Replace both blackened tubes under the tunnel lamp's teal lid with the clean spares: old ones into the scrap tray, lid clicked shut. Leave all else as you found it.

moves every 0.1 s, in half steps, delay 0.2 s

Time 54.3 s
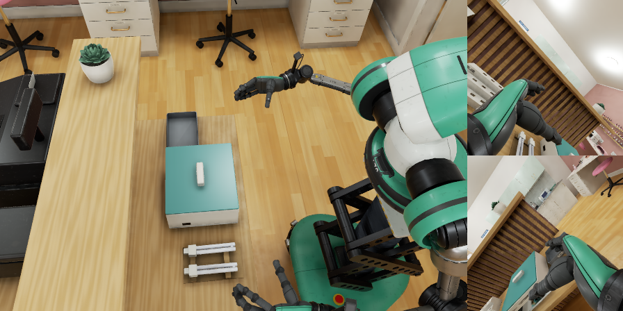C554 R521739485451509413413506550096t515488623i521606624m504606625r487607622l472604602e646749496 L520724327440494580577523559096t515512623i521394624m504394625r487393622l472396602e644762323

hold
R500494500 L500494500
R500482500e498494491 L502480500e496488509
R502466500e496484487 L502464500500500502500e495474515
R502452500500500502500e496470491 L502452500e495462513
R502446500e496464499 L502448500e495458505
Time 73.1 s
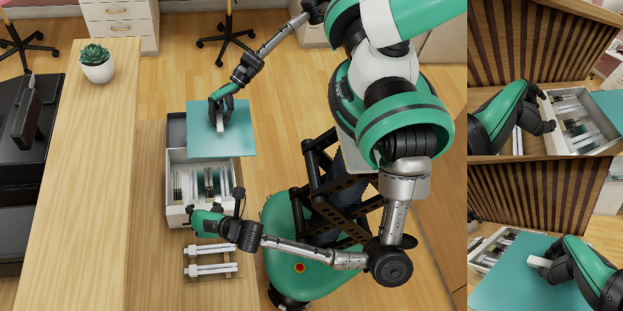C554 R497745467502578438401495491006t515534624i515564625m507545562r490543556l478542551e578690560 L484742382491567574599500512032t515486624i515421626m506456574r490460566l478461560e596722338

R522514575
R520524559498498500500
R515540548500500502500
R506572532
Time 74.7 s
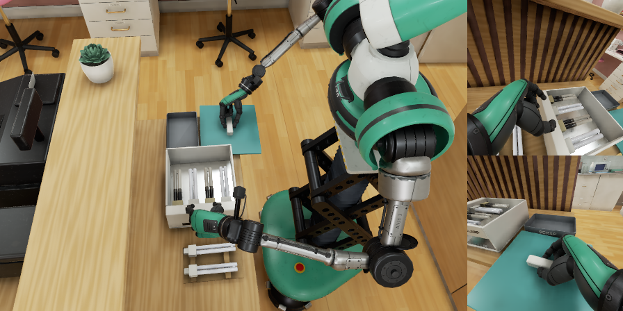C554 R504778488503577437401495490009t515531624i515566626m507545562r490543556l478542551e587698557 L484742382491567574599500512032t515486624i515421626m506456574r490460566l478461560e596722338

Rt500492500i500505500m500499503r500499502l500499502
R500500500t500493500i500505500m500499507r500499504
Rt500495500i500502500m500498507r500497505l501498506
Ri500499500m500499507r500499506l500499503
Rm500500505l501497504
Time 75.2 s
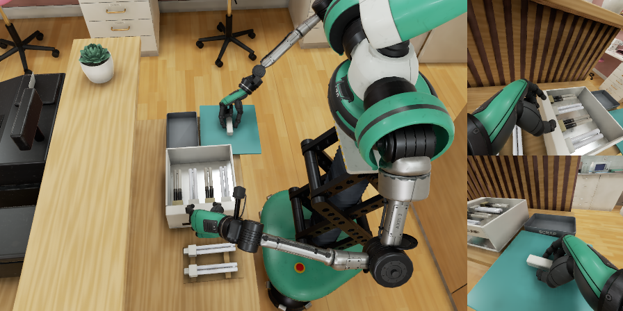C554 R504779488503577437401495490017t515525624i515571626m507544565r490542558l478541552e587697558 L484742382491567574599500512032t515486624i515421626m506456574r490460566l478461560e596722338

Rm500501504r500501503l501499503
Rr500500502
Rr500500502
Rl500500501
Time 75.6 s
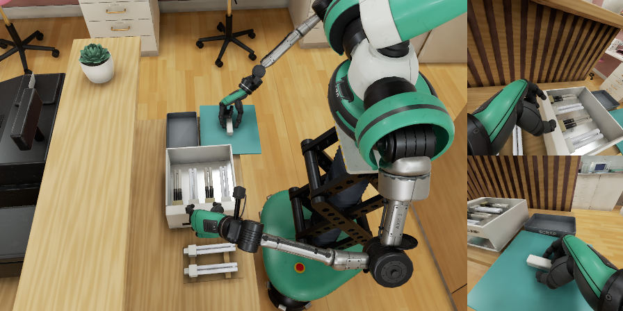C554 R504779488503577437401495490018t515524624i515570626m507543574r490541565l479539558e587698558 L484742382491567574599500512032t515486624i515421626m506456574r490460566l478461560e596722338

R500488500l500500501 L495506503
R500462500e480452521 L480520510
R496444497e469432527 L471530515502502500500
R491446492e468438520 L477528512
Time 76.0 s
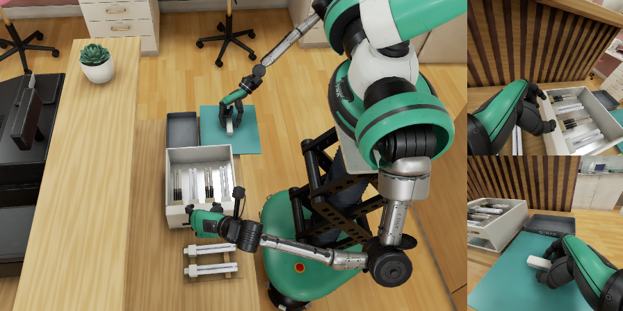C554 R504777488503577437401495491018t515524624i515570626m507543574r490540566l479539559e586697558 L483743383491567574599500512032t515486624i515421626m506456574r490460566l478461560e596722338

R490458486500498500500e476462510 L489522506
R489460484e491480504 L493516503
R491462484502500498500e502494502 L495516503
R489462482e504500501 L495516503
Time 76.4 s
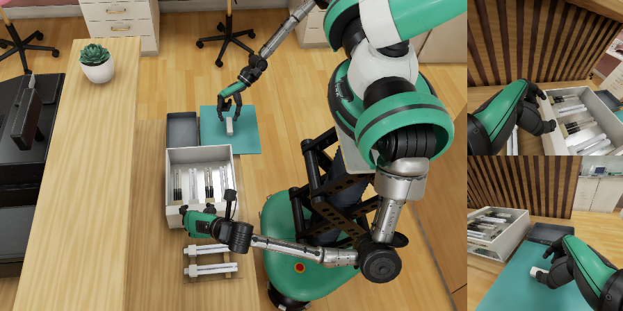C554 R502766486503578437401495490018t515524624i515570626m507543574r490541566l479539559e580684562 L479749385492566574599500511032t515486624i515421626m506456574r490460566l478461560e591724341

R478448467502500498500e501514496 L496512501
R463426448506500499500t500501500i500499500
R463428428508500500500t500503500i500495499
R466440412508500500500t500501500i500499500 L500500500
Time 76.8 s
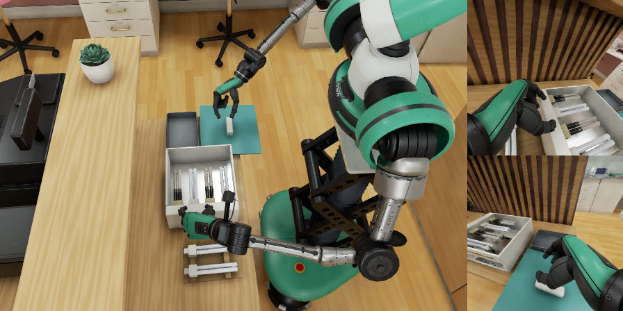C554 R498757481503579439401496490018t515524624i515570626m507543574r490541566l479539559e580685562 L478751385492566574599500511032t515486624i515421626m506456574r490460566l478461560e590724342

R476464398508500500500
R484482389508500500500
R491494384508500500500e448584421
R493498385508500500500
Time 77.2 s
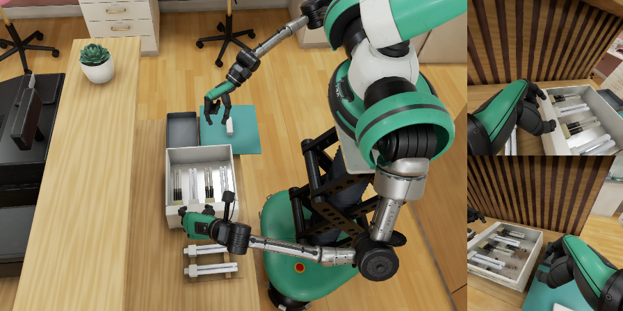C554 R492746459503583445401497490016t515525624i515569626m507543574r490541566l479539559e573706550 L478752386492567574599500511032t515486624i515421626m506456574r490460566l478461560e590725342

R493500385508500500500
R493500385508498500500
R493498385508498500500
R493500385508500500500
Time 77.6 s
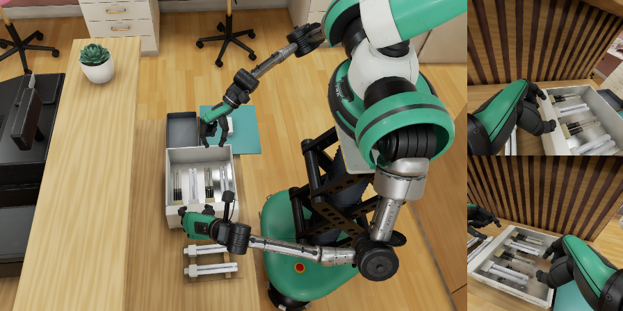C554 R490746435504587450401499489016t515525624i515569626m507543574r490541566l479539559e562719530 L478752385491567574599500512032t515486624i515421626m506456574r490460566l478461560e590725342

R495506387508500500500
R494516393508500501500e459510403
R496528422506500501500
R497540461
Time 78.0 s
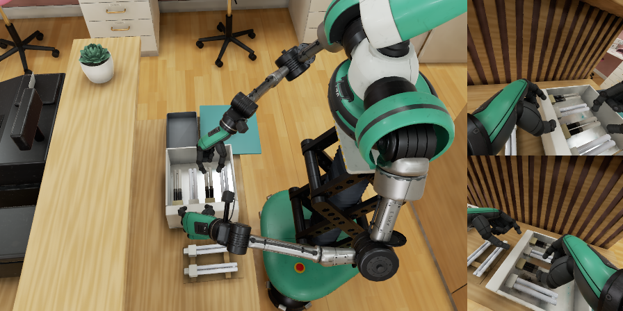C554 R489748411505589455401500489016t515525624i515569626m507543574r490541566l479539559e552724508 L478752385491567574599500512032t515486624i515421626m506456574r490460566l478461560e590725342

R498536487
R500522498
R502510500
hold
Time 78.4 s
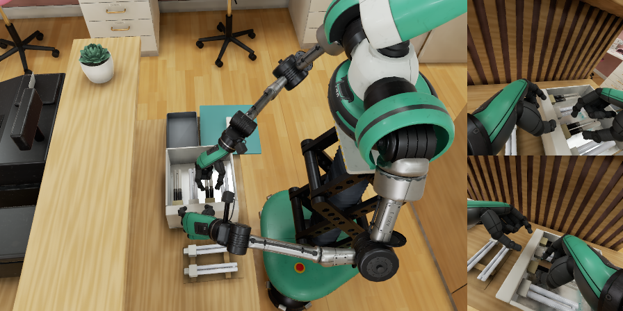C554 R489754405505590456401500489016t515525624i515569626m507543574r490541566l479539559e552725503 L478751386492567574599500511032t515486624i515421626m506456574r490460566l478461560e590725342

hold
hold
hold
R496520501 L500514508
R494538501500502498500 L499528514498500498500
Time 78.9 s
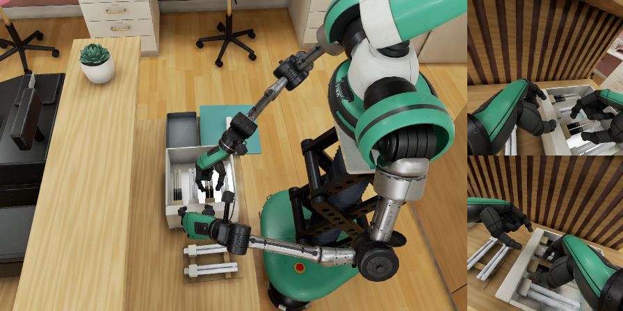C554 R489755405504590456401500489016t515525624i515569626m507543574r490541566l479539559e553725503 L478752385492566574599500511032t515486624i515421626m506456574r490460566l478461560e590725342

R496542501 L497530516
R498534500 L498522512500500500500
R500528500 L499518506
R502524500t500502500i500497500 L502518502
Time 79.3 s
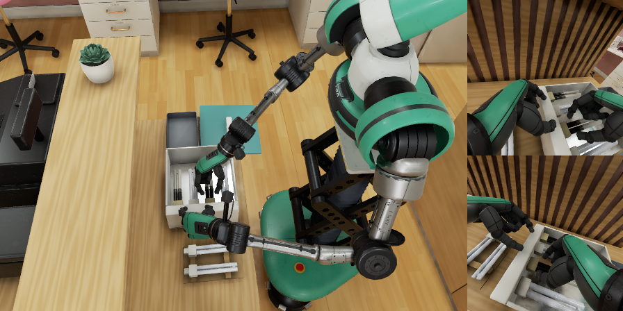C554 R488762405505590456401501490016t515525624i515569626m507543574r490541566l479539559e554726502 L478757388492567574599499511032t515486624i515421626m506456574r490460566l478461560e590726345

R500514500t500504500i500494500 L502518500
L502524500
R498500502t500504500i500499499 L502524502t497500500
Rt501504499i501493498 Li497499500
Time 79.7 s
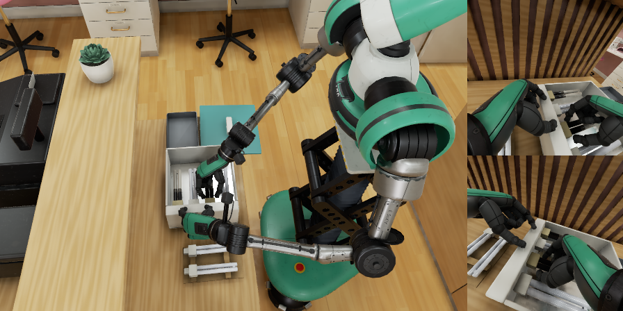C554 R489766405505590456401500490013t515527624i515566626m507543574r490541566l479539559e555727502 L477758388491566574599500511032t518486624i517421626m506456574r490460566l478461560e590726345

Rt501515496i503481494m500500498r500500498l500501498 Lt494499500i497498500
Rt503525491i505470489m500500497r500500497l501500497
Rt503528489i506468487m500500497l501500497 Lt492499500i496497500
Rt503529489m500500497r500500497l501501498
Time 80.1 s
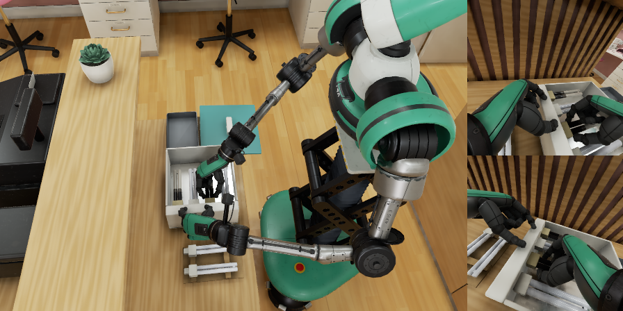C554 R489766405505590456400500490010t515529624i516565625m507544573r490541565l479539558e555727502 L477758388491566575599501511032t519486624i517422625m506456574r490460566l478461560e590726345

R500500502m500500497r500500497l501500498 Lt491498500i495497500
R498500510i506469486m500500497l500500498
R496500520m500500497r500500497l500500498 Lt491498500i496496500
R497500528 Lt491498499i496496499
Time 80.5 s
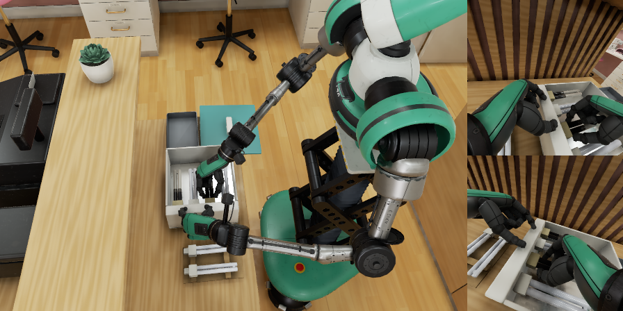C554 R489766405505590456401500490009t515530624i515564626m507544569r490540561l479540555e555727502 L477758388491566575599501511032t518486625i516422625m506456574r490460566l478461560e589726345

R495500526t502529488m500500497r500501497l500501498 Lt490498499
R495500526e499492526 Lt490499499i496496499
R493500527m500500497r500501498l500501498 Lt490499499i496497500
R495500517
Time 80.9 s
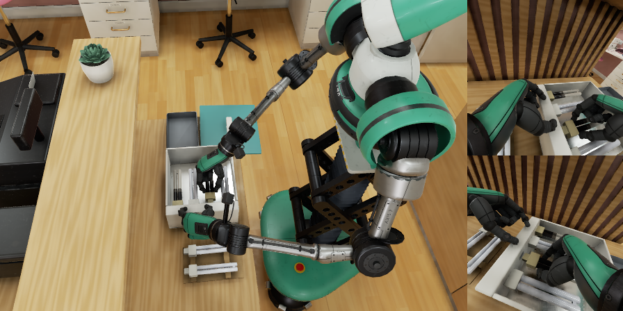C554 R488766411505590456400500490009t515530624i515564626m507544566r490541558l479540553e556727506 L477758389491566575599500511032t517485624i515421625m506456574r490460566l478461560e589726345

Lt489499499
Rm500501499r499501499l500501499
hold
R496502499
Lt489499499
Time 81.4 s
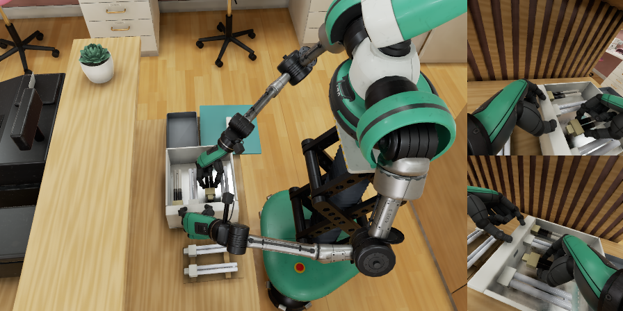C554 R488765414505590456401500490010t515530624i515564626m507544563r490542557l478542551e556726510 L477758389491566575599501511032t516486624i514421625m506456574r490460566l478461560e589726345

R494502499 Li497496501
R492504499 Lt488498500
Lt488498499
hold
Li498495500
Lt488499499
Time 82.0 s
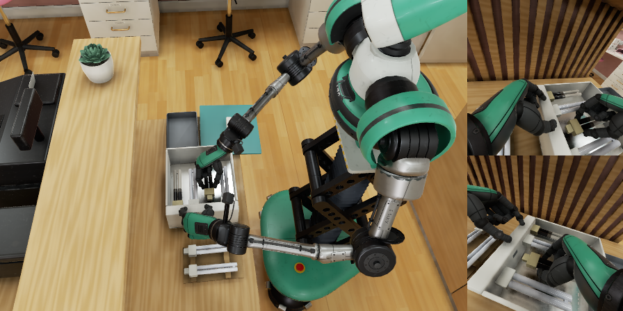C554 R488766414505590456401500490010t515530624i515564626m507545563r490542556l478542551e556725509 L477758388491566575599501512031t516486624i515422626m506456574r490460566l478461560e590726345

R496494499 Lt487499499
R496478499 Li498494499
R496454499
R496432499
R489422514500500498500 Lt486499499
R479432545501500492500 Lt486499498
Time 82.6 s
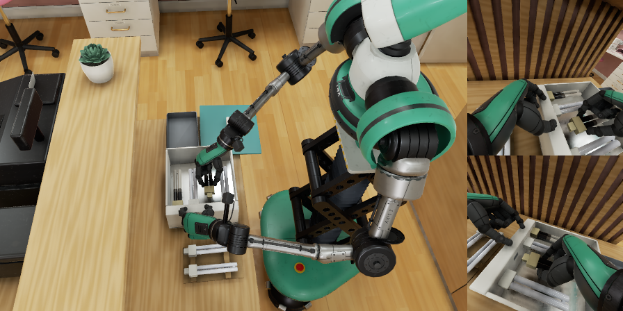C554 R488761414505590456401500490010t515530624i515564626m507545563r490542556l478542551e555725510 L477758388491566575599500512032t516485625i515421625m506456574r490460566l478461560e590726345

R468452575502500488500
R461478597501500486500 Lt485500498
R458496606501500486500e498468565
R455504608501500486500e499466561
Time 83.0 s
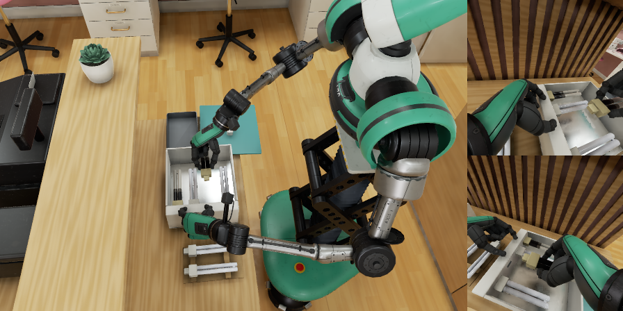C554 R484747423508590457401504490010t515530624i515564626m507545563r490542556l478542551e551721515 L477758389491566575599500511032t516485624i515421625m506456574r490460566l478461560e589726345

R455504608501500484500
R455504608501500484500 Lt485499498
R458506606501500484500 Lt484499498
R458512604503500484500
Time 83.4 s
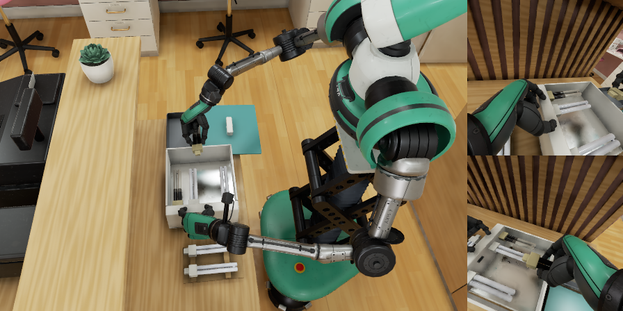C554 R476747445518589458402515490010t515530624i515564626m507545563r490542556l478542551e551714528 L477758389491566575599500512032t516486624i515421625m506456574r490460566l478461560e589726345

R462532593503500486500 Li498495501
R469564569501500492500
R480582541501500496500
R491572515 Lt484499498
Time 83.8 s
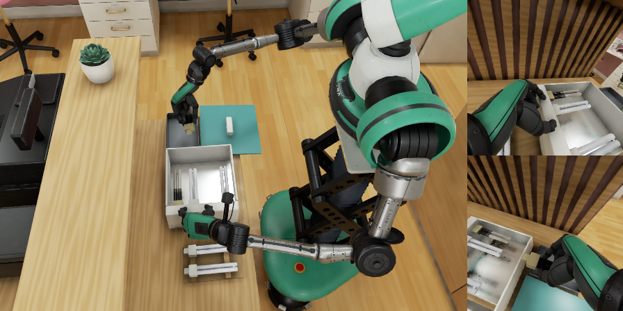C554 R468750467527587459404525490010t515530624i515564626m507545563r490542556l478542551e550709533 L477758389491566575599500512032t516486624i515421625m506456574r490460566l478461560e590726345

R496552501
R496532497 Lt484499499
R496518497
R496510499
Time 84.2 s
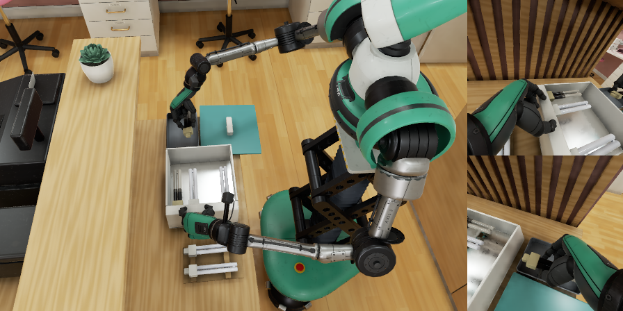C554 R466765472529586459404527489010t515530624i515564626m507545563r490542556l478542551e551712531 L477758389491566575599500512032t516486624i515421626m506456574r490460566l478461560e590726345

Lt484500498i498495499
hold
Li498496499
hold
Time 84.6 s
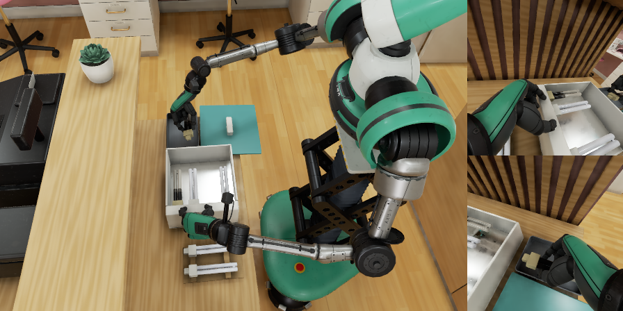C554 R466766472529587459404527490010t515530624i515564626m507545563r490542556l478542551e551712531 L477758389491566575599500512032t516485625i515420626m506456574r490460566l478461560e589726345

hold
R497524495500502498500
R497546493
R497554493 Lt485500498
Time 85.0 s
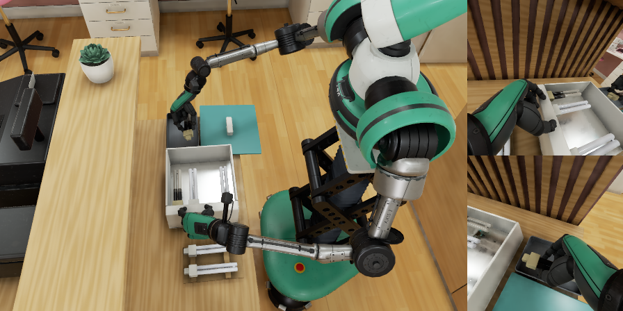C554 R466766472529587459404527490010t515530624i515564626m507545563r490542556l478542551e551712531 L477758389492566575599499512032t516486624i515420625m506456574r490460566l478461560e589726345

R494548497
R496540499
R498530498t503522492i504476491 Lt485500499i498497501
R498516500t501508498i501492498
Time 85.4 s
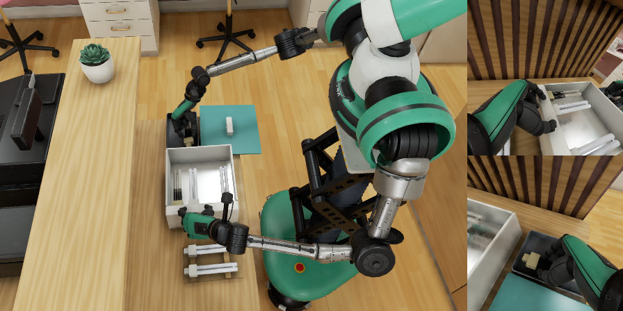C554 R466778471529586459404528490010t515530624i515564626m507545563r490542556l478542551e551715527 L477758389492566575599500512033t516486624i515420625m506456574r490460566l478461560e589726345

Rt500499500i500501500
R496502499t500499500i500501500
Rt500499500i500502500
Rt500498500i500502500
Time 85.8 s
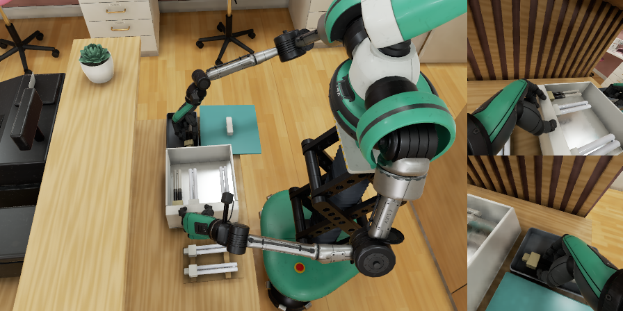C554 R466779471529586459404528490013t515528624i515566626m507545563r490542556l478542551e551716526 L477758389491566575599500512032t516486625i515421626m506456574r490460566l478461560e589726345

Rt500495500i500505500m500500502r500499501l500499501
Ri500504500m500499506r500497503 Lt486500498
Rt500497500i500502500r500499506l501498505 Li499497499
Rm499500506r500499505l501499503
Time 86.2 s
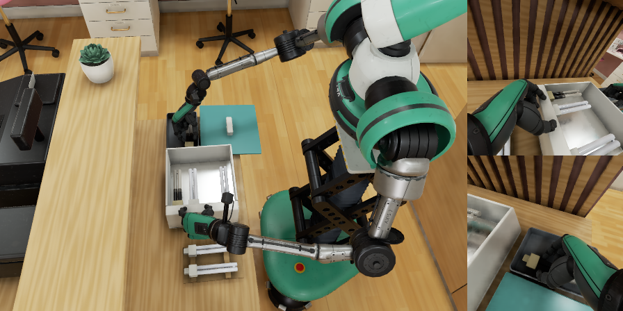C554 R466779471529586459404528490019t515524624i515571626m507544565r490541557l478541552e551716526 L477758389491566575599500512032t516486625i515421626m506456574r490460566l478461560e589726345

Rm499500506l501499506
Rr500500502
Rt501500500r500500502l500499504 Li498498500
Rr500500502l500500502 Lt486500499
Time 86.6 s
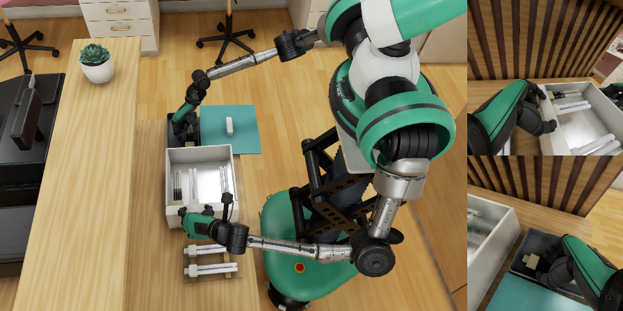C554 R466779471529586459404528490019t515523624i515571626m506543573r490540563l479539557e551716526 L477758389492566575599499512033t516486624i515420625m506456574r490460566l478461560e589726345

Rm500500501r500500502
Rr500500502
hold
R498486498 Li498498501
R498458498
R496426499
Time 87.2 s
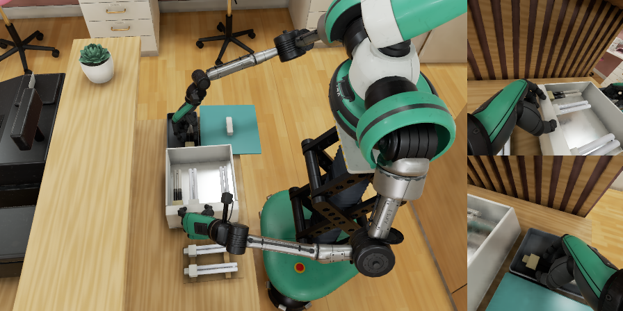C554 R466779471529586459404528490019t515523624i515571626m506543574r490540566l478539560e552715527 L477758389492566575599499511032t516486624i515420625m506456574r490460566l478461560e589726345

R496402499500500498500e492470531 Li498498500
R498394487502500500500i500497499
R498396469504498503500t500508499i501489498m500500499r500500499l501500499
R497418440506498509500t500501500i500497499m500500501r500501500l501500500 Lt487500499
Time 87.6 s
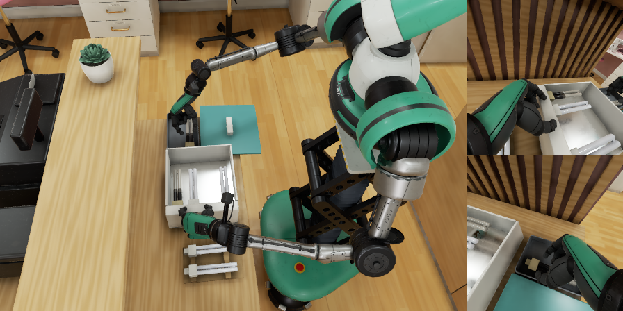C554 R466762471529587459404527491019t515523624i515571626m506543574r490540566l478539560e551710532 L477758388491566575599500512032t516486625i515421626m506456574r490460566l478461560e589726345

R497452410513500517500t500506499i501495499m500501500
R497480387516500523500t501515496i502486496m500500498r500501498l500500498
R496494379518500526500t500502500i500498500m500501500r500499500l500499500
R496498379518500526500t500508498i500493498m500500498r500500498l500500498
